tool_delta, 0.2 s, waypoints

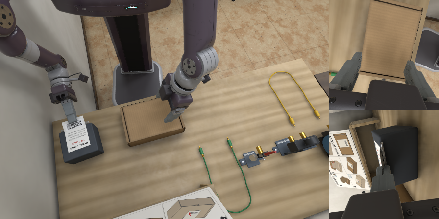R -324 645 213, 36 24 -90, -9 97 22, 0. L 10 552 227, -33 94 -10, -29 0 96, 79. Base. Camera 729, 1 93 37, 100 -2 0

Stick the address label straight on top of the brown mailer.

R500490497499500500499 B500500500
